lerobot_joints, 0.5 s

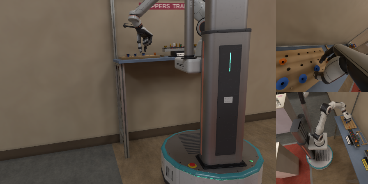R joints -53 25 96 -67 80 89, 527 369 922, 4 -3 -100, 78 -63 5, 21, tips 31 34 177, 30 97 178, 8 57 91, -14 54 84, -30 53 77. Torso joints 455. Base. Camera -1214 513 934, 98 -4 -21, -5 -100 -5
{"j1.pos": -52.5, "j2.pos": 24.7, "j3.pos": 95.5, "j4.pos": -66.6, "j5.pos": 80.4, "j6.pos": 88.7, "grip.pos": 16, "thumb_x.pos": 31.1, "thumb_y.pos": 34.5, "thumb_z.pos": 177.0, "index_x.pos": 29.9, "index_y.pos": 97.1, "index_z.pos": 177.9, "middle_x.pos": 7.8, "middle_y.pos": 57.2, "middle_z.pos": 90.6, "ring_x.pos": -13.6, "ring_y.pos": 53.7, "ring_z.pos": 84.2, "little_x.pos": -30.2, "little_y.pos": 53.3, "little_z.pos": 77.0, "t1.pos": 455.4, "forward.pos": 0.0, "left.pos": 0.0, "turn_left.pos": 0.0}

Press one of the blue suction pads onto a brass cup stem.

{"j1.pos": -52.5, "j2.pos": 26.4, "j3.pos": 96.8, "j4.pos": -66.5, "j5.pos": 77.9, "j6.pos": 91.7, "grip.pos": 16, "thumb_x.pos": 31.0, "thumb_y.pos": 34.5, "thumb_z.pos": 177.0, "index_x.pos": 29.9, "index_y.pos": 97.1, "index_z.pos": 177.9, "middle_x.pos": 7.8, "middle_y.pos": 56.5, "middle_z.pos": 91.2, "ring_x.pos": -13.8, "ring_y.pos": 53.9, "ring_z.pos": 83.5, "little_x.pos": -29.5, "little_y.pos": 53.2, "little_z.pos": 77.4, "t1.pos": 455.4, "forward.pos": 0.0, "left.pos": 0.0, "turn_left.pos": 0.0}
